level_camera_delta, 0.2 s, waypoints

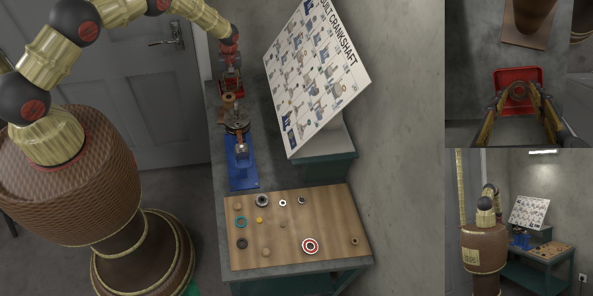R -36 1068 1078, 0 100 0, -99 0 -11, 50. Base. Camera 1096, -6 82 57, 100 7 0

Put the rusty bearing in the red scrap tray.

R499503499500500500510 B500500500
